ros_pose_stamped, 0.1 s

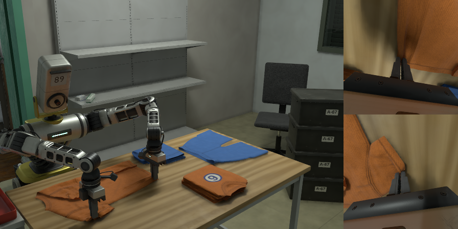R 589 -90 27, 1 0 -100, 100 0 1, 4. L 488 272 19, 1 -1 -100, -100 0 -1, 5. Base. Camera 1645 -608 778, -73 62 -30, 65 76 0
right_pose: {position: {x: 0.5888, y: -0.0903, z: 0.0268}, orientation: {x: 0.706, y: 0.708, z: 0.003, w: 0.003}}
right_gripper: {position: 0.0039}
left_pose: {position: {x: 0.4879, y: 0.2718, z: 0.0192}, orientation: {x: -0.708, y: 0.706, z: -0.005, w: 0.001}}
left_gripper: {position: 0.0045}
base: {forward: 0.0000, left: 0.0000, turn_left: 0.000}

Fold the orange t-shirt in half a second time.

right_pose: {position: {x: 0.5818, y: -0.0904, z: 0.0498}, orientation: {x: 0.706, y: 0.708, z: 0.014, w: 0.012}}
right_gripper: {position: 0.0055}
left_pose: {position: {x: 0.4845, y: 0.2712, z: 0.0282}, orientation: {x: -0.708, y: 0.706, z: -0.013, w: 0.013}}
left_gripper: {position: 0.0060}
base: {forward: -0.0001, left: 0.0000, turn_left: 0.000}
